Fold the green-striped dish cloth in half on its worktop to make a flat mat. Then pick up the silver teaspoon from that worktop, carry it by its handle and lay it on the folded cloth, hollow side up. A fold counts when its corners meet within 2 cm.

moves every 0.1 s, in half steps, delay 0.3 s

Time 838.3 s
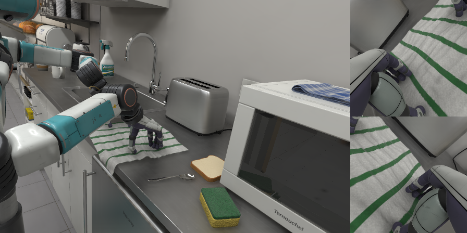C520 R486592416502600502568497573060t515510621i521585623m504585623r488585620l472586605e431556326 L457592456503600501406503465060t515490622i521415623m504415623r488415620l472414605e395545522

R521502522503494499500 L507498510501494498500t500499500
R518504519501494498500 L499488502
R510496511 L491478496
R502484501 L482470490t500501500
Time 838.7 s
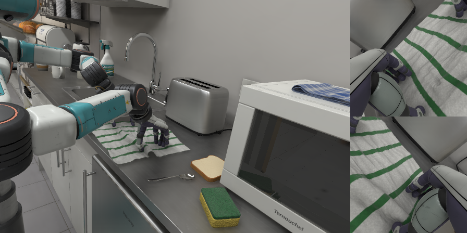C520 R490592421502600503564497577060t516510621i521585623m504585623r488585620l472586605e437541328 L459592459503600501408503460060t515490622i521415623m504415623r488414620l472414605e395545522

R493472490t499500501 L474470484
R484464482 L468470479501502498500
R475466474 L459474478501502498500e503482497
R466470459501498498500 L450478474502502496500
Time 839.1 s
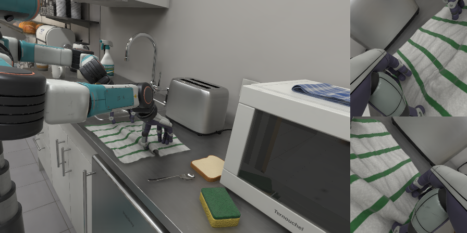C520 R492590422502600502562497578060t516510621i521585623m504585623r488585620l472586605e438540329 L457587458504600501409504460059t515489622i521415623m504415623r488414620l472414605e395543522

R458474447503498497500t500501500m500499500r500499500l500499500 L445484471503504493500t500499500
R452482440507498494500t500502500i500502500 L442492468504506491500e507474490
R450492439510498493500t501512499i500497500m500496500r500497500l500498501 L441502470505506489500m500501500r500501500e509462489
R449502438513498490500t500502500i500501500m500497500l501500500 L443508471505506489500e512470483
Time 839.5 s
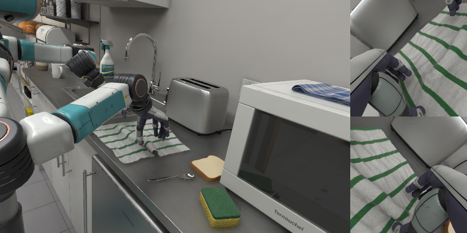C520 R486583415504600504562494579060t515510622i521585623m504585623r488585620l472586605e428564327 L448582453506600502408507461060t515490622i521415623m504415623r488415620l472414605e396541521

R453510442511498490500t500501500i500498500m500497500r500497500l501500500 L450512474504506491500e513472475
R459514449508498492500i500498500l500498500 L458512477503504493500e513476475
R468518460506498496500i500498500r500499500 L464516482502504495500e511504479
R476520470503500497500i500498500 L472518485e509526484
